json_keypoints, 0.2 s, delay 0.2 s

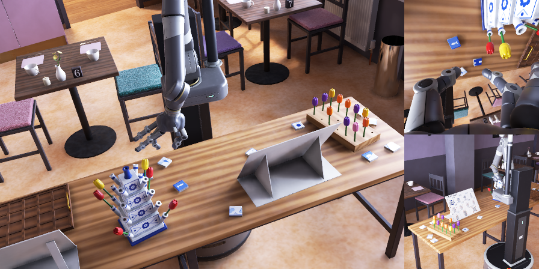R 379 -145 259, -12 -27 -96, 9 -96 26, 47, tips 0 -36 176, 30 124 157, 0 34 179, -30 125 157. Base. Camera 1730 -144 1296, -79 9 -60, 19 98 -10
{"arm": {"points": [394.4, -112.7, 373.4, 376.3, -112.4, 250.1, 382.6, -177.0, 267.3], "thumb": [0.0, -36.1, 175.9], "index": [30.3, 124.4, 156.9], "middle": [0.0, 34.4, 178.6], "ring": [-30.3, 124.8, 156.7]}, "base": [0.0, 0.0, 0.000]}

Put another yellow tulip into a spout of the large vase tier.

{"arm": {"points": [373.4, -30.4, 366.1, 349.5, -35.2, 243.8, 368.6, -97.5, 261.1], "thumb": [0.0, -35.6, 175.7], "index": [30.3, 124.7, 156.7], "middle": [0.0, 34.5, 178.5], "ring": [-30.3, 125.4, 156.6]}}
